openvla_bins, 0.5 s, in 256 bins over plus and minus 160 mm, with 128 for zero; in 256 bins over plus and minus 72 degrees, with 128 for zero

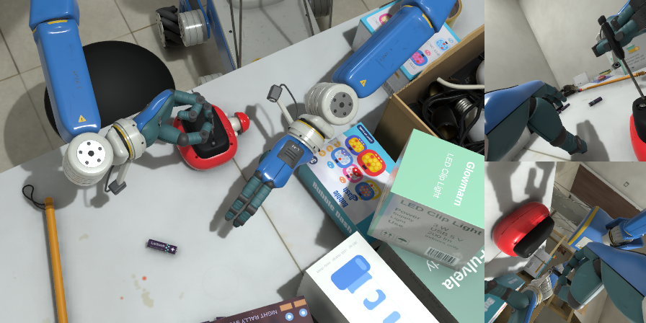R -44 -67 1316, 98 12 17, 3 -89 45, 0, tips 20 36 107, 19 54 108, 7 45 63. L -1 67 1349, -58 66 49, 25 -43 87, 85, tips 15 3 124, 21 -97 125, 4 -97 125. Base. Camera 1289, 6 -44 -90

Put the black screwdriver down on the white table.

129 130 125 127 151 173 0 127 124 130 127 132 130 128 128 128 128 128 128 128 128 128 225 128 128 128 128 128 128 128 128 128 128 128 128
